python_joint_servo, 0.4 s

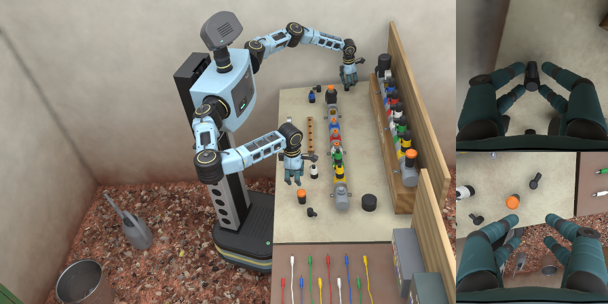R joints 100 67 -101 121 -88 86 -43, 406 -251 216, -1 0 -100, 12 -99 0, 35, tips 18 -25 131, 19 26 131, -19 25 131, -19 -25 131. L joints 68 73 -99 52 -76 62 -73, 411 623 40, 0 0 -100, 65 -76 0, 21, tips 19 20 131, 19 -17 130, -19 -17 130, -19 18 130. Torso joints 732. Base. Camera 828 -1234 1380, -43 61 -67, 89 41 -20
right.servo_j([1.741, 1.173, -1.769, 2.113, -1.535, 1.506, -0.758])
right.gripper.move(0.035)
right.move_thumb(0.018, -0.025, 0.131)
right.move_index(0.019, 0.026, 0.131)
right.move_middle(-0.019, 0.025, 0.131)
right.move_ring(-0.019, -0.025, 0.131)
left.servo_j([1.193, 1.269, -1.736, 0.916, -1.325, 1.085, -1.269])
left.gripper.move(0.021)
left.move_thumb(0.019, 0.020, 0.131)
left.move_index(0.019, -0.017, 0.130)
left.move_middle(-0.019, -0.017, 0.130)
left.move_ring(-0.019, 0.018, 0.130)
torso.move(0.732)
base.move(0.000, 0.000, 0.000)

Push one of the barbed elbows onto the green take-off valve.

right.move_thumb(0.018, -0.026, 0.131)
left.servo_j([1.170, 1.250, -1.736, 0.891, -1.309, 1.065, -1.281])
left.gripper.move(0.030)
left.move_thumb(0.019, 0.023, 0.132)
left.move_index(0.019, -0.023, 0.131)
left.move_middle(-0.019, -0.024, 0.131)
left.move_ring(-0.019, 0.023, 0.131)
